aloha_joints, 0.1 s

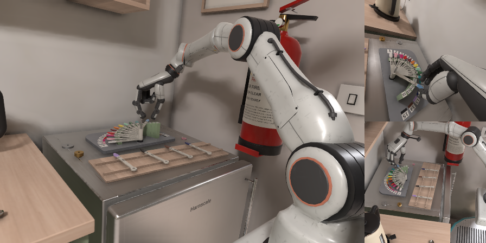R joints 17 44 56 14 78 -97, 793 -90 97, -1 1 -100, 69 72 0, 22, tips 21 45 176, 34 88 178, 9 88 178, -14 57 94, -30 56 85. Torso joints 432. Base. Camera -49 430 321, 74 -63 -24, -62 -78 11
[0.300, 0.776, 0.982, 0.252, 1.358, -1.685, 0.16, 0.021, 0.045, 0.176, 0.034, 0.088, 0.178, 0.009, 0.088, 0.178, -0.014, 0.057, 0.094, -0.030, 0.056, 0.085, 0.432, 0.000, 0.000, 0.000]

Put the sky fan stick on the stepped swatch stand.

[0.300, 0.780, 1.000, 0.269, 1.332, -1.693, 0.16, 0.021, 0.045, 0.176, 0.034, 0.088, 0.178, 0.009, 0.088, 0.178, -0.014, 0.057, 0.094, -0.030, 0.055, 0.084, 0.432, 0.000, 0.000, 0.000]
